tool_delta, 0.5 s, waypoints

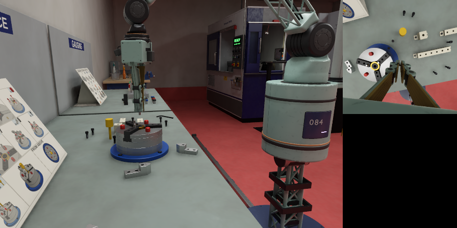R -126 165 883, -1 100 1, 20 -1 98, 6. Camera 307, 0 22 98, 100 1 0

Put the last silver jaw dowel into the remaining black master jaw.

R444410495501498500494
